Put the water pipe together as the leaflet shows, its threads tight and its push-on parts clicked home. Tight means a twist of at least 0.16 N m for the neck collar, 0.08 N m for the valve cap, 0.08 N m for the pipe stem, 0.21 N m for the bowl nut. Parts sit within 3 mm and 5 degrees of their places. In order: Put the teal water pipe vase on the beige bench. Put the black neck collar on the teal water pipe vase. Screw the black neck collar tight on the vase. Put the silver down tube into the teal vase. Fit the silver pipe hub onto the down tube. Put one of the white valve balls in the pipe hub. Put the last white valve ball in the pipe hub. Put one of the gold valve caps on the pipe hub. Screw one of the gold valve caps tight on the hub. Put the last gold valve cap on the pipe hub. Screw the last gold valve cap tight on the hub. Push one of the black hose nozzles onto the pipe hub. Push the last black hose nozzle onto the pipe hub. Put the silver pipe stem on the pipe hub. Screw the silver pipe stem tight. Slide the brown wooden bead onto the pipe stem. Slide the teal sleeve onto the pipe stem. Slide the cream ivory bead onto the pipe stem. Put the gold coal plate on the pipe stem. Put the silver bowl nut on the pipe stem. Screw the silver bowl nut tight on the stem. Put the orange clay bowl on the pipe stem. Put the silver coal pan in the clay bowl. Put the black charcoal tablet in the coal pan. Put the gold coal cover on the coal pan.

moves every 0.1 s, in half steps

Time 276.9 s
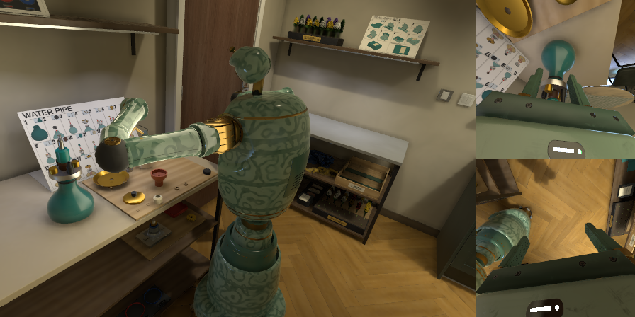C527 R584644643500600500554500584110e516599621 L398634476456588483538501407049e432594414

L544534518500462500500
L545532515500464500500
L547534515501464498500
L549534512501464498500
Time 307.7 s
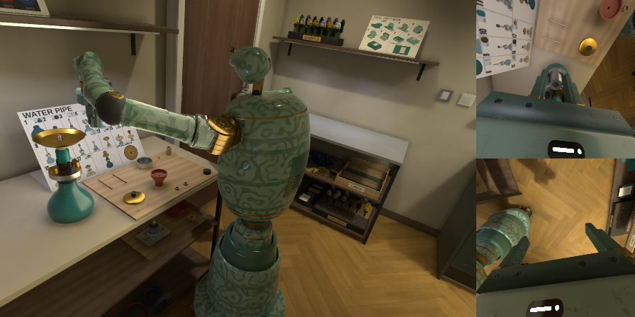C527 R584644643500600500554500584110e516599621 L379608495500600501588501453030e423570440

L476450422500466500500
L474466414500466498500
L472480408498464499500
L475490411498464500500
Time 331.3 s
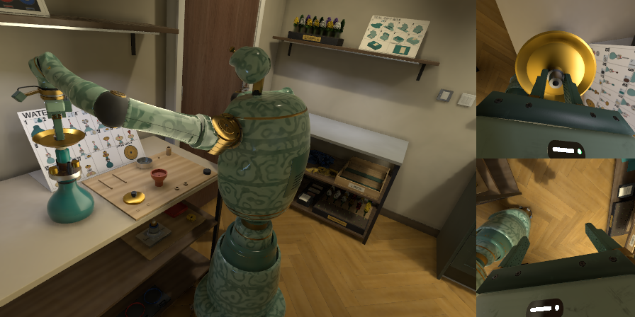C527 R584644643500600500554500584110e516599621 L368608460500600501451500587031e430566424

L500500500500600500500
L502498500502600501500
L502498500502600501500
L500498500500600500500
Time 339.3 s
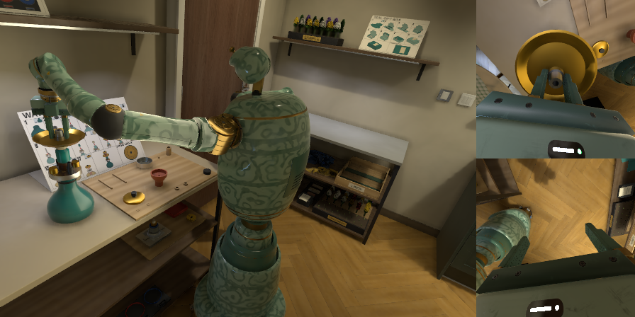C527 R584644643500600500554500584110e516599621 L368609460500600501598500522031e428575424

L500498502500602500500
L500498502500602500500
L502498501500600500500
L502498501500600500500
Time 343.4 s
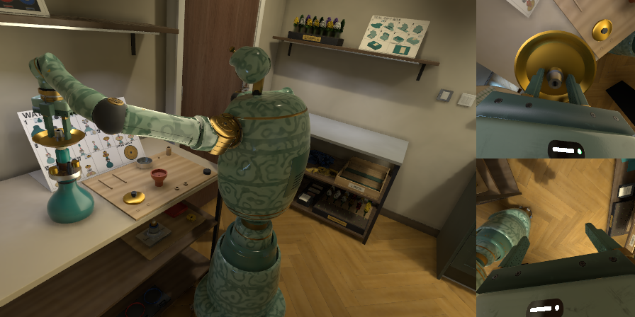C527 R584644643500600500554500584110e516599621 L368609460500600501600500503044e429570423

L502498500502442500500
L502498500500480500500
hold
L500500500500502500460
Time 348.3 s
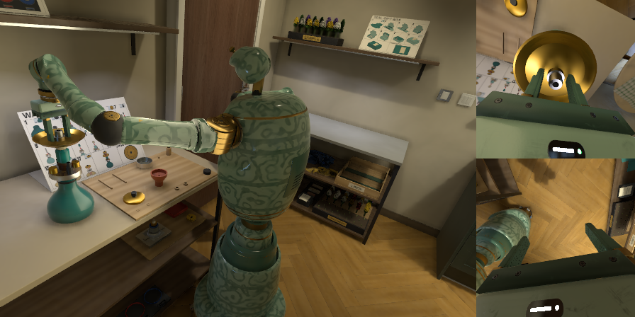C527 R584644643500600500554500584110e516599621 L368609460499600501453501412044e427580424

L502456501
Re500498500 L505446505500498500500e501458512
L512448507500494498500e505452511
L527462518499484494500e508454506
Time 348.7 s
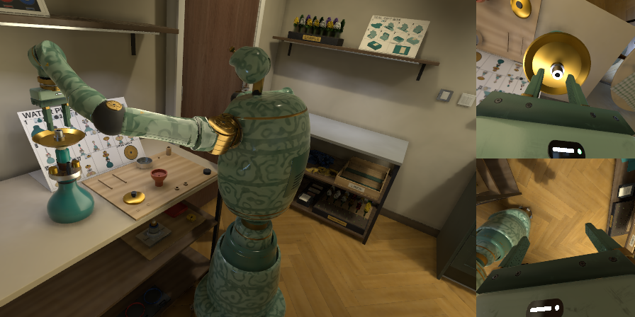C527 R584644643500600500554500584110e516599621 L369599461500600501455501411044e427572426

L543484532496474493500e510462499
L557500547496470491500
L568508555497466488540
L570522556498464486540
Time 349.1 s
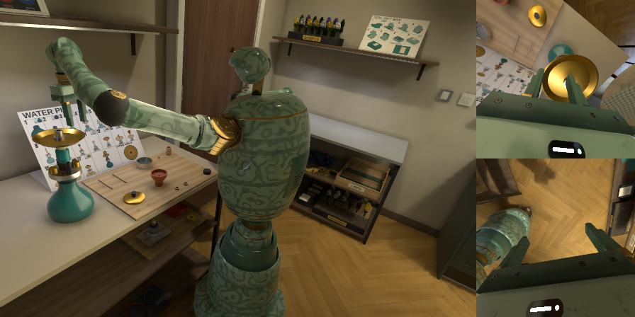C527 R584644643500600500554500584110e516599621 L381598471507600499476500403052e429566426

L568534555498464486538
L565542554499464488500
L565546552501466487500
L565546552503466487500
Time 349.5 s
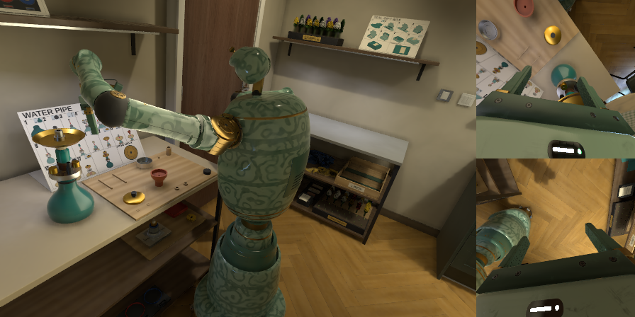C527 R584644643500600500554500584110e516599621 L395607483516599501503500400090e429567425

L563546554503464487500
L563548554503464487500
L564548556503466489500
L564546556505466488500
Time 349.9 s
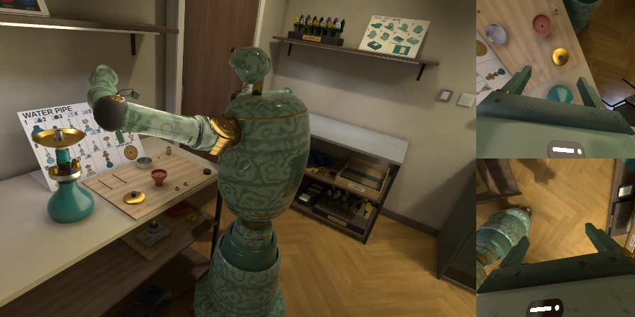C527 R584644643500600500554500584110e516599621 L409617495524597507529500404090e428570426

L563546554507464488500e495514503
L561546555507464488500e495514503
L562546556508464490500e493516506
L560550557508464490500e495518505
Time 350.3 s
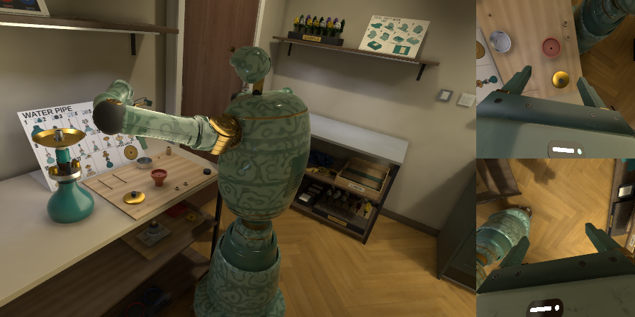C527 R584644643500600500554500584110e516599621 L422627507529594518554500416090e427573427

L557552554510464491500
L548562543510466491500
L536574534510466491500
L523582527511464493500
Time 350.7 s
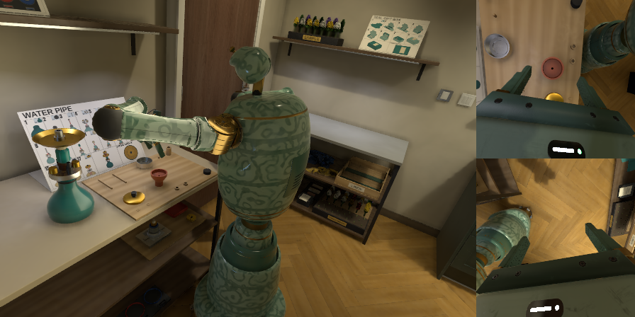C527 R584644643500600500554500584110e516599621 L433641517529591531574499433090e425579428

L515582519511464493500
L509572512511470495500
L506562507510476498500
L503546503506486499500e500518500
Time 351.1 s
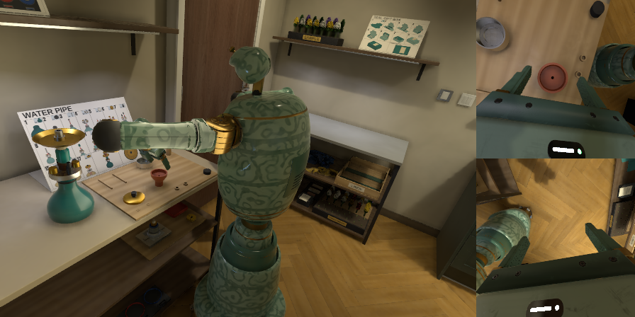C527 R584644643500600500554500584110e516599621 L435658520524587543588500452090e425587427

L500532500
L500516500
hold
L500500500
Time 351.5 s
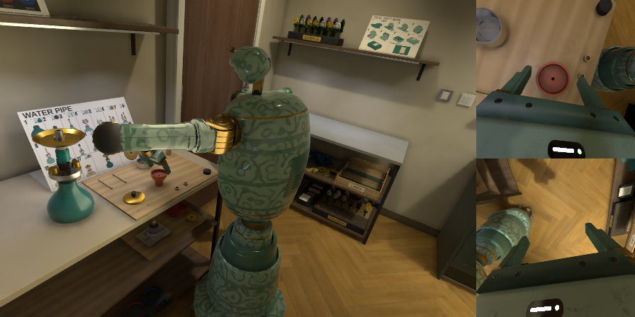C527 R584644643500600500554500584110e516599621 L435662520523587544588500453090e425588428

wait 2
L500498500
L500500500
L500506500
L500510500
L500510500
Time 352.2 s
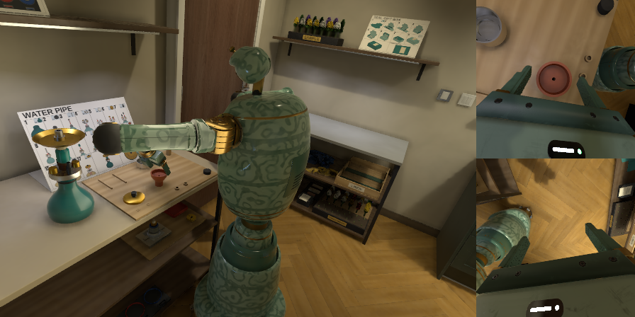C527 R584644643500600500554500584110e516599621 L434664520523587544589500453090e425589428

L502508500
L502508500
L502510500
L500510498
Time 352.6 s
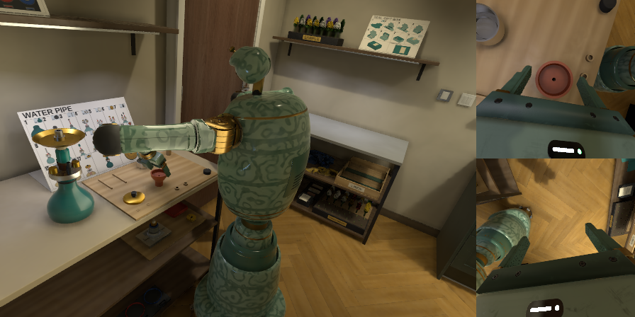C527 R584644643500600500554500584110e516599621 L435666520523587544588500453090e424590428

L500508498502498500500
L500508500
L500510500
L500510500
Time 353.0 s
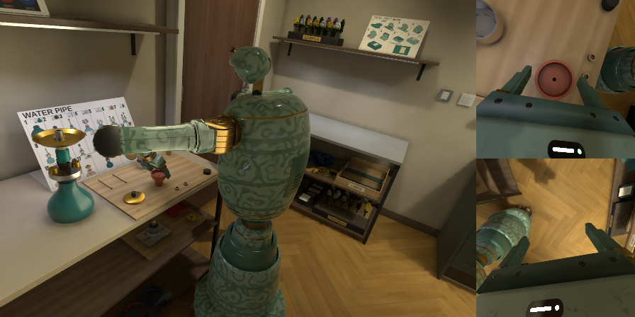C527 R584644643500600500554500584110e516599621 L434668520523586545589500454090e424592428

L500508500
L502508500
L502506500
hold
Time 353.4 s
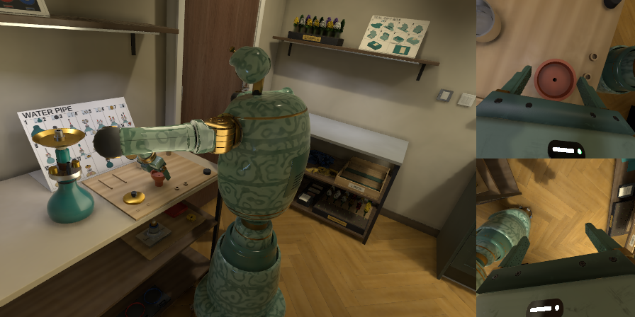C527 R584644643500600500554500584110e516599621 L435670520523586545589500454090e424592429

hold
L500500498500500500460
L500500498500500500460
L502498500500500500460
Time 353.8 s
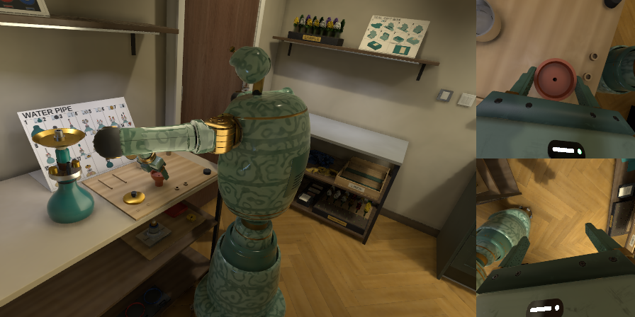C527 R584644643500600500554500584110e516599621 L434670520523586545589500454073e424593429

L502498500500500500490
L500498500500500500490
L500498500500500500490
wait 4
L500480500500498500500
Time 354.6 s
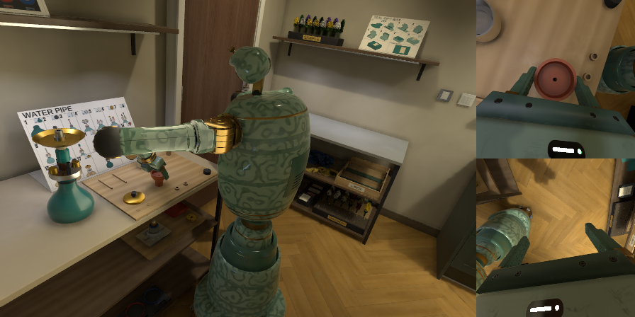C527 R584644643500600500554500584110e516599621 L434670520523586545589500454073e424592429

L498458499500492500500
L484440487500482500500
L471426476500474500500
L461418469502468500500
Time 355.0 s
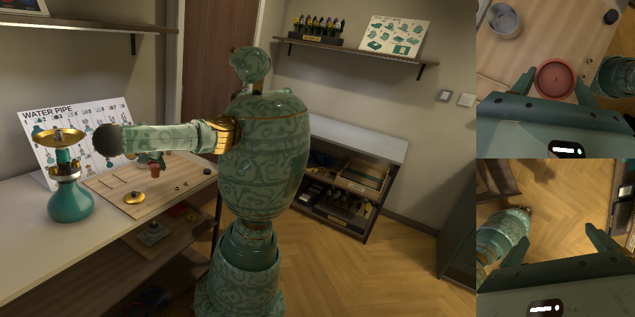C527 R584644643500600500554500584110e516599621 L430655516515586548595500469073e427587422

L456416466500466500500
L454414464500466500500e531472453
L456416464500466498500
L454416464500464498500
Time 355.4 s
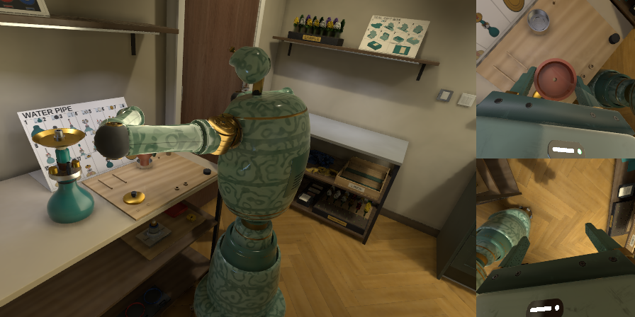C527 R584644643500600500554500584110e516599621 L420637508503586551600500495073e434582411

L453414462500464500500
L453416462498464500500
L453414462498464500500
L453416462500464500500
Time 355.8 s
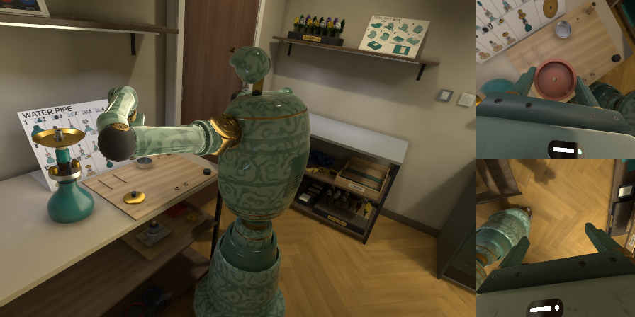C527 R584644643500600500554500584110e516599621 L410618500489586550598499522073e439580405

L453416460500464500500
L453414460500464500500
L453414460498464500500
L450416459498464500500e501470506
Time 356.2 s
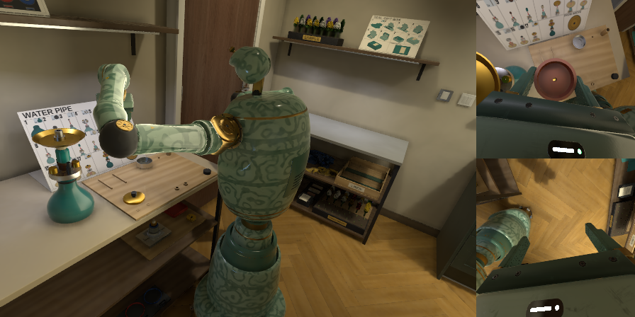C527 R584644643500600500554500584110e516599621 L400600491477586545588499547073e441577404

L448420458500464502500e500470508
L442430449500464502500e501476506
L436444442498464500500
L428460436498464500500
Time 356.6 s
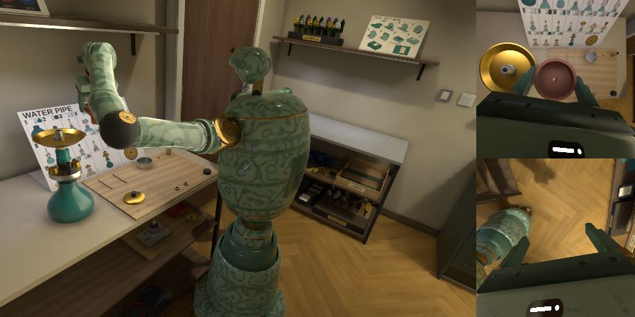C527 R584644643500600500554500584110e516599621 L387586480466586537572499569073e441572405

L425476430500464500500
L425488430500464500500
L430496435499464502500
L443502446499466502500
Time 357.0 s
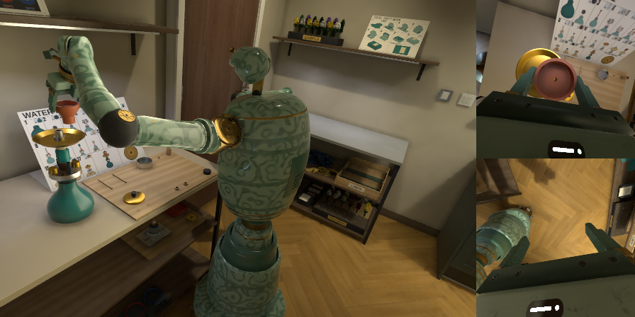C527 R584644643500600500554500584110e516599621 L371584465458586527552498586073e441571406

L457506459498472500500
L475514475498484500500
L489518488500494502500
L497512497
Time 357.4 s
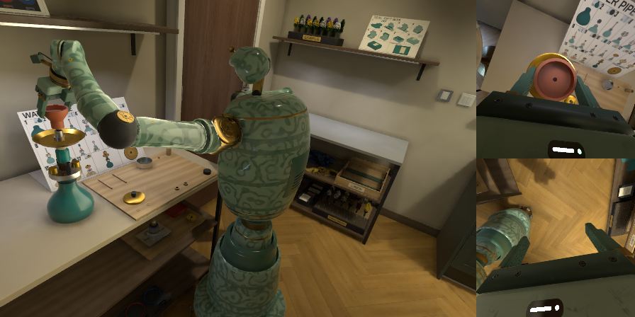C527 R584644643500600500554500584110e516599621 L366588461455586523542499591073e440572406

hold
L502500500
hold
hold
L502500500
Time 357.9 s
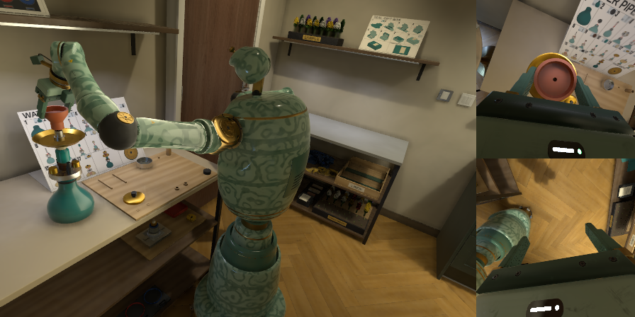C527 R584644643500600500554500584110e516599621 L366588461455586523543499590073e440573406

L502502500
L500504500
L500504500
L502506500
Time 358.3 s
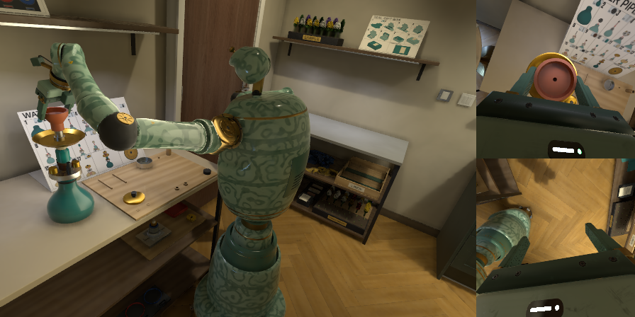C527 R584644643500600500554500584110e516599621 L366589461455586523543499590073e441573405

L502508500
L501510498
L501510498
L502510500
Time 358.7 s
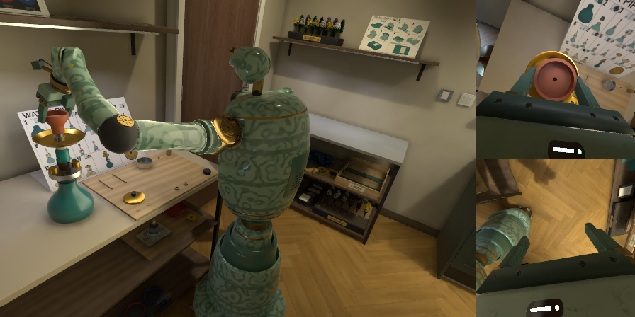C527 R584644643500600500554500584110e516599621 L366592461455586522543499591073e441574405

L502510500
L500510500
L500508500
L502508500
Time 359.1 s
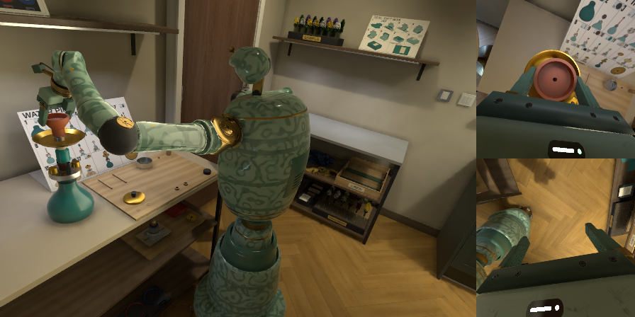C527 R584644643500600500554500584110e516599621 L366594461455586522543499590073e441575404

L502508500
L502506500
L500498500
hold
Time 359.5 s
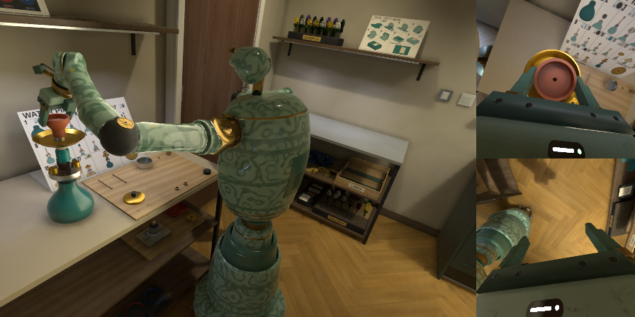C527 R584644643500600500554500584110e516599621 L366595461455586522543499590073e441576404

hold
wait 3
L502502500
L502504500
L502508500
